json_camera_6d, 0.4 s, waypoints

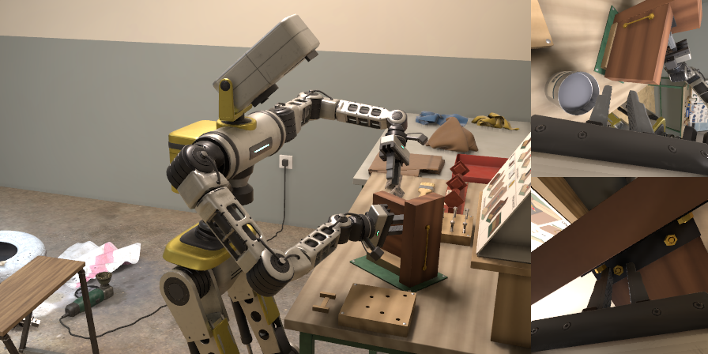R 378 124 1735, 93 -4 36, -18 81 56, 22. L 380 4 1961, -16 85 -49, -57 -49 -66, 24. Base. Camera 1667, 0 -94 -33
{"right": {"position": [0.378, 0.124, 1.735], "rotation": [0.317, 0.583, -0.748, -0.184, 0.811, 0.555], "gripper": 0.022}, "left": {"position": [0.380, 0.004, 1.961], "rotation": [0.803, -0.176, -0.570, -0.573, -0.491, -0.656], "gripper": 0.024}, "base": [0.000, 0.000, 0.000]}

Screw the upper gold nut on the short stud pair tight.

{"right": {"position": [0.379, 0.127, 1.738], "rotation": [0.308, -0.003, -0.951, 0.202, 0.978, 0.062], "gripper": 0.027}, "left": {"position": [0.381, 0.004, 1.961], "rotation": [0.803, -0.176, -0.570, -0.573, -0.491, -0.656], "gripper": 0.024}, "base": [0.000, 0.000, 0.000]}
